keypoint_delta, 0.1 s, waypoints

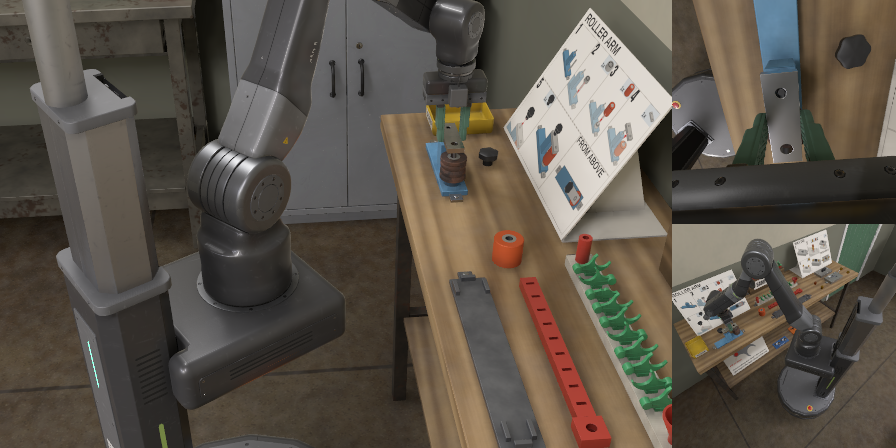R 207 787 1451, 0 100 0, 100 0 7, 31. Base. Camera 888, -1 56 83, 100 2 0

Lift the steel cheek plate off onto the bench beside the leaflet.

R505479497530500502468500498 B500500500
